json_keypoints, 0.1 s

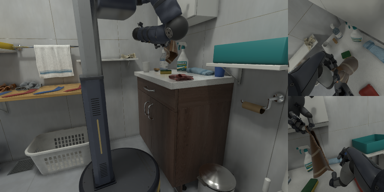R 383 71 1077, 65 53 -54, 75 -57 34, 29, tips 16 17 107, 16 77 108, 7 44 74, -10 40 66, -22 39 59. L 468 141 1212, -7 -30 -95, -22 -93 31, 0, tips 17 -39 107, 21 -54 107, 7 -45 62, -10 -43 56, -22 -42 51. Base. Camera -162 -812 1000, 38 89 -26, 91 -41 -3
{"right": {"points": [304.2, 7.2, 1141.5, 364.3, 84.9, 1068.4, 400.9, 56.9, 1085.1], "thumb": [15.8, 16.7, 106.6], "index": [16.3, 77.5, 107.6], "middle": [6.5, 43.9, 73.8], "ring": [-9.9, 39.9, 66.1], "little": [-21.5, 39.2, 59.4]}, "left": {"points": [476.1, 177.5, 1326.1, 465.8, 131.9, 1215.2, 470.2, 150.4, 1209.0], "thumb": [16.7, -38.9, 106.5], "index": [21.5, -53.6, 107.1], "middle": [6.5, -45.2, 62.5], "ring": [-10.0, -42.6, 56.1], "little": [-21.9, -41.8, 50.8]}, "base": [0.0, 0.0, 0.000]}

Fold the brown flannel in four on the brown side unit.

{"right": {"points": [306.1, 8.6, 1139.9, 366.2, 86.3, 1066.8, 402.8, 58.3, 1083.4], "thumb": [15.7, 16.6, 106.4], "index": [16.3, 77.5, 107.5], "middle": [6.5, 43.9, 73.2], "ring": [-10.0, 40.7, 65.9], "little": [-21.3, 39.3, 59.4]}, "left": {"points": [476.0, 177.5, 1326.1, 465.6, 131.6, 1215.2, 470.1, 150.6, 1208.8], "thumb": [18.9, -48.2, 100.4], "index": [21.0, -46.0, 102.7], "middle": [6.5, -45.0, 63.2], "ring": [-10.1, -42.2, 56.2], "little": [-21.5, -41.6, 50.8]}}
